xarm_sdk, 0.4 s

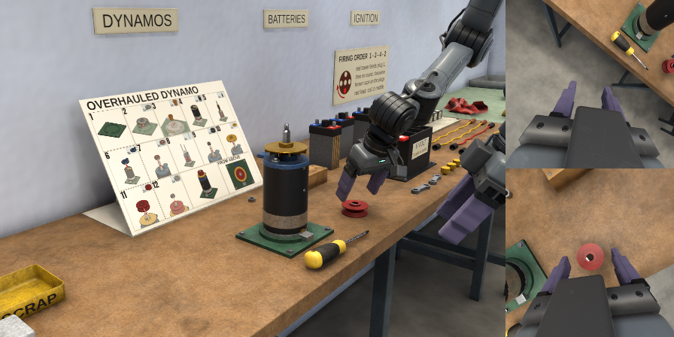R 340 -246 55, 21 -37 -91, -87 -49 0, 79. L 293 147 153, 45 -24 -86, -27 -95 13, 50. Base. Camera 562 771 427, 1 -95 -30, -100 -1 -1
right.set_servo_cartesian([340.2, -245.9, 55.4, 180.0, -25.1, -60.8])
right.set_gripper_position(710)
left.set_servo_cartesian([293.4, 147.5, 153.0, 171.4, -29.8, -11.4])
left.set_gripper_position(450)
base.move(0.0, 0.0, 0.0)

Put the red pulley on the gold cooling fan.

right.set_servo_cartesian([344.6, -252.9, 24.1, 180.0, -25.1, -60.9])
right.set_gripper_position(348)
base.move(-0.1, 0.0, 0.0)
